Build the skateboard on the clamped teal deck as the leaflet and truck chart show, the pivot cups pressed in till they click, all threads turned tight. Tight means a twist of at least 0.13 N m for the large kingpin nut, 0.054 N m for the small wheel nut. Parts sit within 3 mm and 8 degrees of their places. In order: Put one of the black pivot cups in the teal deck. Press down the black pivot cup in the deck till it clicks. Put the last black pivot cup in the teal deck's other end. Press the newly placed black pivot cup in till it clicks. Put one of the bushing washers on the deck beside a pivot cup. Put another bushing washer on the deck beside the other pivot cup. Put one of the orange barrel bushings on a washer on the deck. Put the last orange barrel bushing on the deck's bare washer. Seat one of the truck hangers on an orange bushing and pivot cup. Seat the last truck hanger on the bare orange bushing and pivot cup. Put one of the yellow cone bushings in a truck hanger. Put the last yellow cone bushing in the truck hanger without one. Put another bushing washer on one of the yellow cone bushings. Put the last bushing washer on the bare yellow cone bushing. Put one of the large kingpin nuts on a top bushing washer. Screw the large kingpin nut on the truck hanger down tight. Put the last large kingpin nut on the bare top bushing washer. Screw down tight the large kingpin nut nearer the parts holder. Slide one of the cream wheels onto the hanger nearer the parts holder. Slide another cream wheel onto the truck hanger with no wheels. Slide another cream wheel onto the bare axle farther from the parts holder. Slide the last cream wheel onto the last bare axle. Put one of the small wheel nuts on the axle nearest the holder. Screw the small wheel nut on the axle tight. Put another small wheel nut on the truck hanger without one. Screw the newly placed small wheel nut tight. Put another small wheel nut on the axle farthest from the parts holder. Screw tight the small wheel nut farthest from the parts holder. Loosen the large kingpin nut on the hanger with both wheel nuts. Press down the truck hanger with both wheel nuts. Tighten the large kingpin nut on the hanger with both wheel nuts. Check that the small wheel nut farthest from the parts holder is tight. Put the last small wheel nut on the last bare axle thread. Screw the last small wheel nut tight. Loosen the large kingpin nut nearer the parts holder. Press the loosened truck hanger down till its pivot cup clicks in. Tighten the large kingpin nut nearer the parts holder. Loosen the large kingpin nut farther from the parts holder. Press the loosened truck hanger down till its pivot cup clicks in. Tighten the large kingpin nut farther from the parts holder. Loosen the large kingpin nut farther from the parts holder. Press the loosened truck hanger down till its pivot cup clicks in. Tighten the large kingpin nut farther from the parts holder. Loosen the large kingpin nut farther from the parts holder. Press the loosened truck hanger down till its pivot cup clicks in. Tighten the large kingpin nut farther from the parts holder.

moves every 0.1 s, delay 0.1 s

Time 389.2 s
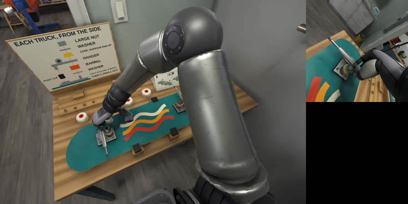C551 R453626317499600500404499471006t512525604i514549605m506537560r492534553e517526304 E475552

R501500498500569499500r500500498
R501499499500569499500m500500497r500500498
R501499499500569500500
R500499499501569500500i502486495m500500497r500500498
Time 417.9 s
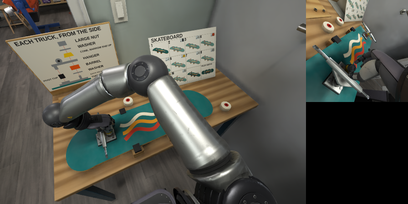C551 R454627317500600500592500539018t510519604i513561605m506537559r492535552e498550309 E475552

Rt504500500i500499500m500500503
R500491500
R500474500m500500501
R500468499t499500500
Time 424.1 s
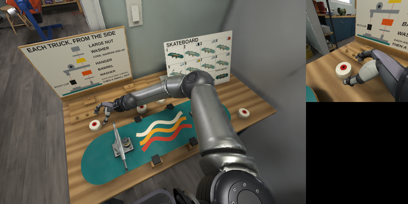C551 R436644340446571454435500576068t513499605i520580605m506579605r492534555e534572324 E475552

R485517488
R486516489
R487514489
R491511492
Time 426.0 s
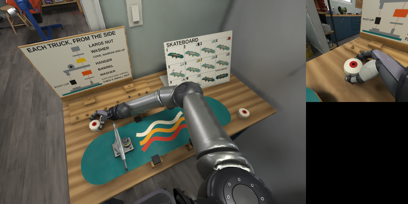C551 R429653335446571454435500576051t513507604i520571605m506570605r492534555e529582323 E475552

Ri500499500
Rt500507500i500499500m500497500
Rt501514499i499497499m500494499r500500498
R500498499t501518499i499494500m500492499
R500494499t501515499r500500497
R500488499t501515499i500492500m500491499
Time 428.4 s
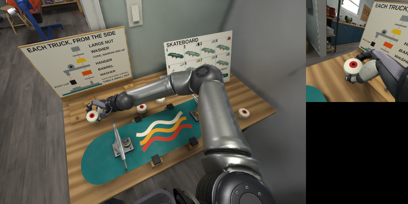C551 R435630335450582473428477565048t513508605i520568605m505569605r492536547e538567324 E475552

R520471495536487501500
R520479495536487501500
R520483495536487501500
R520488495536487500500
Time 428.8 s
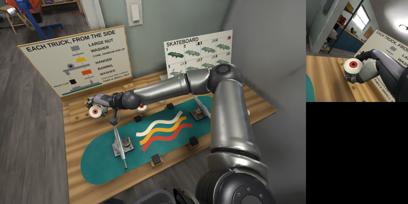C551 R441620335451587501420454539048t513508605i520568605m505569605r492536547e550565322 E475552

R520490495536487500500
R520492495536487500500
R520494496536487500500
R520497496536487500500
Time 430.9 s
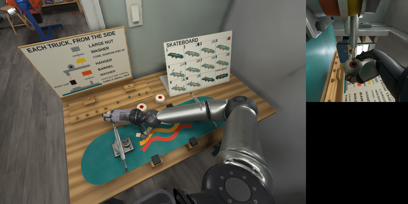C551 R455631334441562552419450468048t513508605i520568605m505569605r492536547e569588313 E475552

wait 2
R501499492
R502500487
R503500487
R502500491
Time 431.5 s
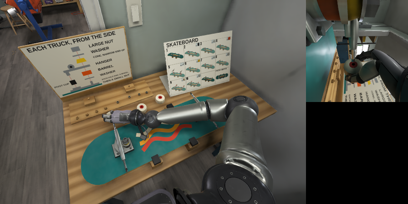C551 R456631333441561553419450468048t513508605i520568605m505569605r492536547e569588313 E475552

R502499493
R502499493
R501499493
hold
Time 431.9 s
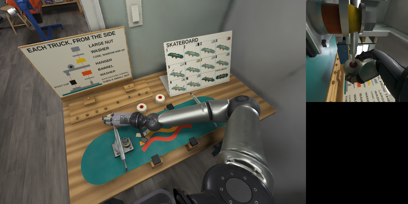C551 R457631330441561553419450468048t513508605i520568605m505569605r492536547e570587313 E475552

hold
hold
R502499494
R504499489
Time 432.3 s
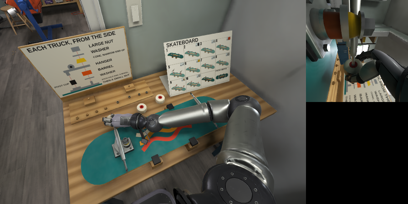C551 R457631329441562552419450468048t513508605i520568605m505569605r492536547e570587313 E475552

R506499484
R506499482
R506500482
R506500483
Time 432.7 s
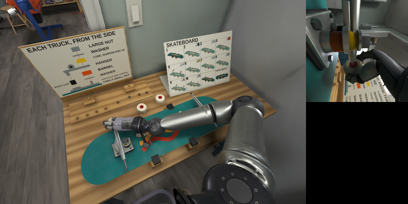C551 R459631324441561553419450468048t513508605i520568605m505569605r492536547e572586312 E475552

R504500488
R502499493
R500499497
hold
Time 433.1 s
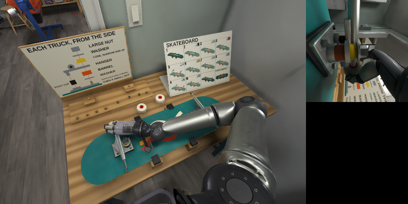C551 R460631321441561553419450468048t512508605i520568605m505569605r492536547e573586311 E475552

hold
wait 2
R500500498
hold
hold
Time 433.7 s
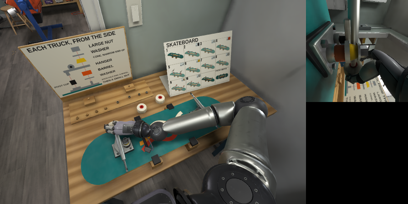C551 R461631321441561553419450468048t512508605i520568605m505569605r492536547e573586311 E475552

hold
R498499498500497500500t503516498
R497500497500495500500
hold
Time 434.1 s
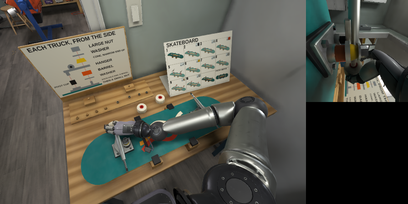C551 R460631320440562552420450467048t512508605i520568605m505569605r492536547e574586311 E475552

hold
R498499498
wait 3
Rt501508500i500497500m500496500
Rt500501500i500500501m500500501
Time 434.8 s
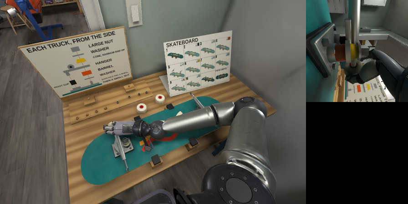C551 R460631320439561550421450465048t512508604i520568605m505569605r492536547e573586311 E475552

Rt500499500i500502500m500502500
Rt500498500i500503500m500503500
Rt501497500i500504499m500504499
Rt501493500i500509500m500508500r500499502
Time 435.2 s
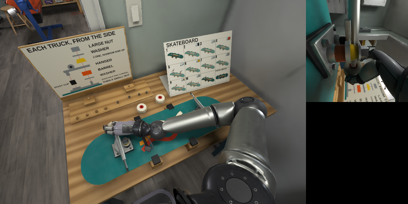C551 R460631320439562550421450464053t512505604i520570606m505570606r492536547e573586311 E475552

Rt501492500i500509500m500508500r500498505
Rt501495500r500498507
Rt500499500
Rr500500504
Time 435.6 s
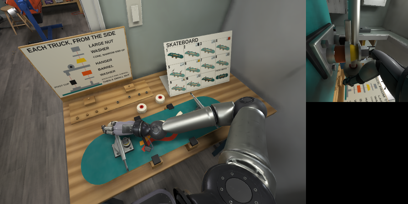C551 R460631320439561550421450464069t513497604i520579606m505579605r492534551e573586311 E475552

R504491502
R512476505t500501500r500500502
R517464508500499499500
R518462510501497496500
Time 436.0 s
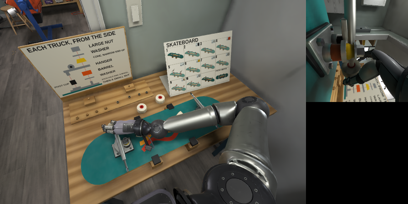C551 R461628321439562550421450465069t513498604i520580606m505579605r492534555e575585310 E475552

R516470512502491491500
R515482515503484485500
R515492520503479479500
R517497523504475475500
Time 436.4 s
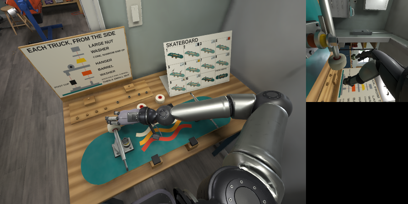C551 R467618325440566546420458457068t513499604i520580606m505579605r492534556e580574308 E475552

R519498525504474472500
R519499525504473471500
R519500525505472470500e468470516
R518503525505472470500
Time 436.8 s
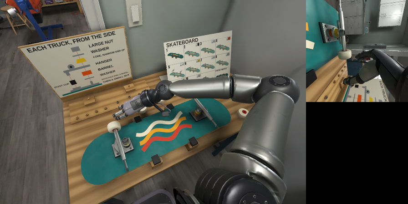C551 R473618332450580533428483433068t513499604i520580606m505579605r492534556e576563310 E475552

R518505524505472470500
R517507524505472470500
R517508523505472470500
R517509523505472470500
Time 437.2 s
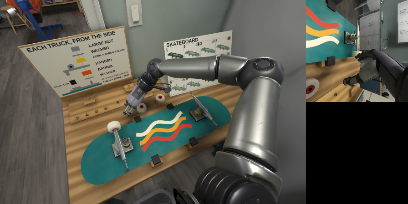C551 R480620340470592525452508413068t513499604i520580606m505579605r492534556e563554316 E475552

R517510523505472471500
R517511522505471471500
R516511522505471471500
R516511521505471470500
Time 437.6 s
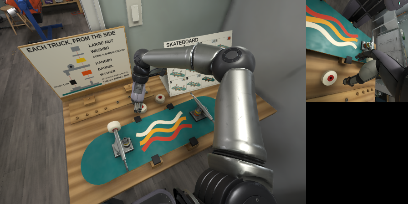C551 R487623348493597525487524404068t513499604i520580606m505579605r492534556e546551320 E475552

R516511521505472470500
R516511521505472470500
R517512521505471471500
R517512521505471471500
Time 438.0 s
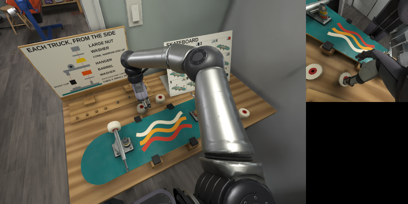C551 R494626356516594531527526407068t513499604i520580606m505579605r492534556e530552321 E475552

R518513520505471471500
R518513520505471471500
R517514519505472472500
R514517516504476476500e480518498
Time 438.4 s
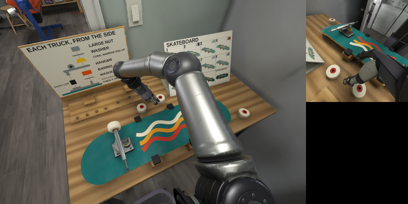C551 R501629364533583545562516423068t513499604i520580606m505579605r492534556e518555320 E475552

R511524512503481481500e484524500
R507535507502488488500
R504539503502493493500
R501529501
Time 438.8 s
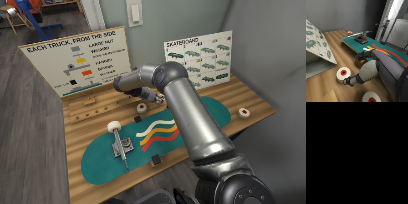C551 R505636370540572556581502441068t513499604i520580606m505579605r492534556e512563319 E475552

hold
hold
hold
hold
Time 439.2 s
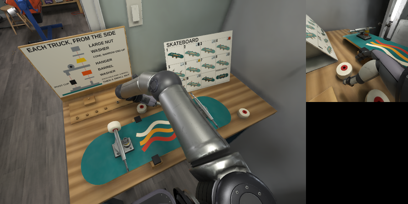C551 R506644370540571558582500443068t513499604i520580606m505579605r492534556e510568319 E475552

R503506503
R507513508
R510517512
R510517512
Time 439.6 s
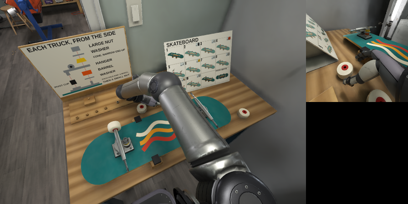C551 R507646371540571558582500443068t513499604i520580606m505579605r492534556e510570319 E475552

R509516512
R508514511
R505509507
R503504503
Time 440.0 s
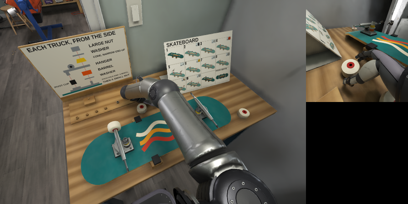C551 R510651376540571558582500443068t513499604i520580606m505579605r492534556e510577319 E475552

hold
hold
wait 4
R500498500
hold
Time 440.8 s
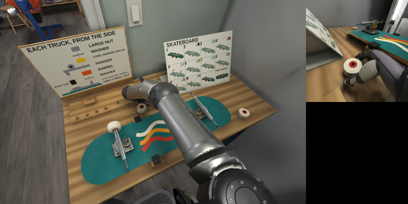C551 R511653377540571558582500443068t513499604i520580606m505579605r492534556e510579319 E475552

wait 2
Rt500504500i500497500m500496500
Rt500505500i500496500m500495500
R499499498t500505500i500496500
Rt500505500i500496500m500495500
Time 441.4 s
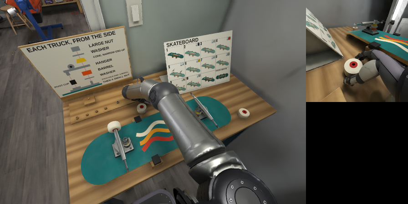C551 R511653377540571558582500443063t513502605i520578606m505577605r492534556e510579319 E475552

Rt500505500i500496500m500495500
Rt500505500i500496500m500495500
Rt500505500i500496500m500495500
Rt500499500i500496500m500498500
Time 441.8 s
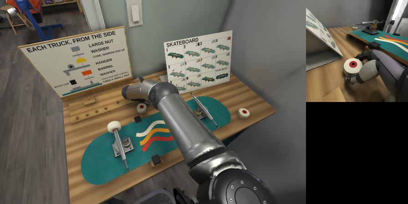C551 R511653377540571558582500443052t513507604i520572606m505571606r492534556e510579319 E475552

Rt500499500i500496500m500500499
Ri500495500
Ri500501500
Rt500507500i500499500m500497500r500500499
Rt500513500i500496500m500494500r500500497
Rt501516499i499493499m500492499
R500498499
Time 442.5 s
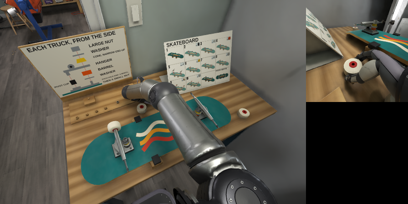C551 R511653377540571558582500443049t513508605i520569606m505570605r492534554e510579319 E475552

R500494499i499492499m500492499r500500498
R500488499t501515498r500500498
R500481499r500500498
R500478498r500500498
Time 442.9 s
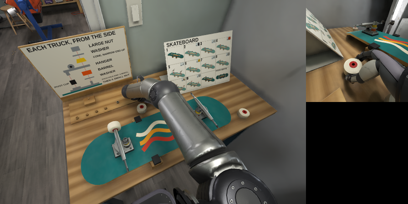C551 R511651377540571558582500443048t513508605i520569605m505569605r492534551e510577319 E475552

R500482498
Rr500500498
hold
hold
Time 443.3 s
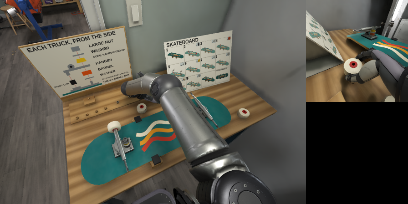C551 R511646377540571558582500443048t513508604i520569605m505569605r492534549e511572320 E475552

Rr500501499
hold
R500489499
R501472499500502502500e512479503
R505461499501507508500r500501499e521466504
R511462499502514517500e532464506
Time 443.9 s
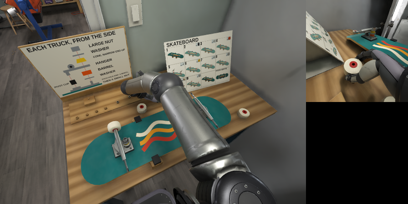C551 R511643377540571558582500443048t513508604i520569605m505569605r492535548e512570320 E475552

R517471499503520524500e540467505
R520479500503524528500e548475504
R521483500504526530500
R521485500504526531500
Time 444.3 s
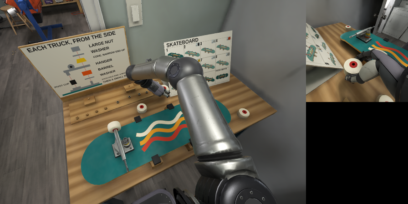C551 R515633377534578553567519428048t513508604i520569605m505569605r492536547e524559322 E475552

R521485499504526531500
R521485499503526531500
R521485498503526531500
R522485499503526531500
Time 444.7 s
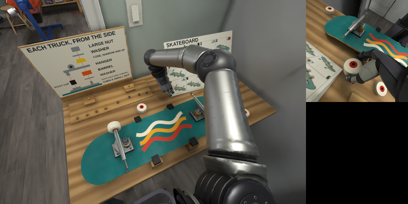C551 R522629377520586548532541414048t513508604i520569605m505569605r492536547e542553321 E475552

R522486498504526531500
R522486498504526531500
R522486498504526531500
R521486498504525531500
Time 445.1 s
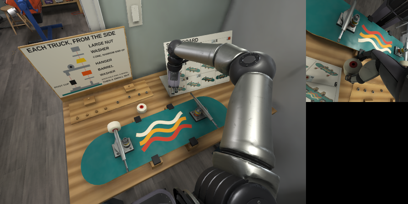C551 R529624377503588548489548413048t513508604i520569605m505569605r492536547e562553316 E475552

R522487498504525531500
R521487498504525531500
R521488498503526531500
R521490498503526531500
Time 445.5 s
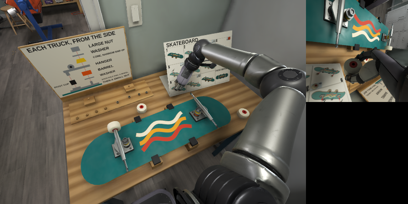C551 R535620377487584553448540424048t513508604i520569605m505569605r492536547e579558307 E475552

R521494498503526531500
R521498497504526531500t500514498m500493498
R518503497504523527500
R514511498503517521500
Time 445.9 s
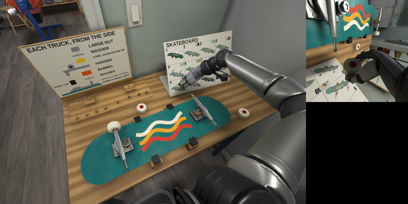C551 R542618377475575562418518446048t513509604i520569605m505568605r492536547e592569295 E475552

R508523499502511514500
R504537499501506508500
R502538499
R501526499500502501500
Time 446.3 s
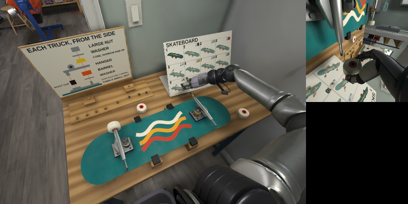C551 R546624377472568568408501461048t513508604i520569605m505568605r492536547e596575289 E475552

hold
hold
hold
hold
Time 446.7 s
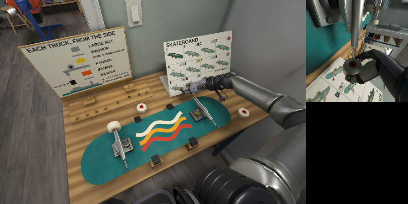C551 R546631377472567569407500462048t513508604i520569605m505568605r492536547e595574290 E475552

R497499499501500500500
R496499498502500501500
hold
R498499498502500501500
hold
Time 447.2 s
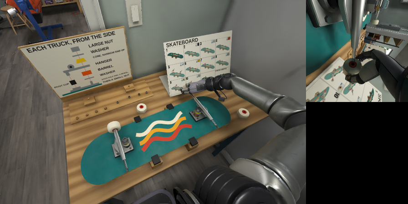C551 R546631377472566570407500462048t513508604i520569605m505568605r492536547e595575290 E475552

R499499499
hold
hold
R502499494
R504499489
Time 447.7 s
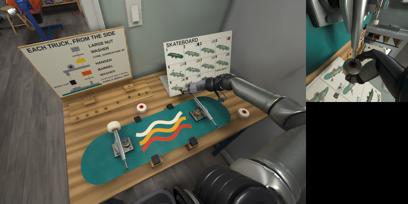C551 R545631377471565570407500462048t513508604i520569605m505568605r492536547e595575289 E475552

R504499488
hold
R501498493
R502499493
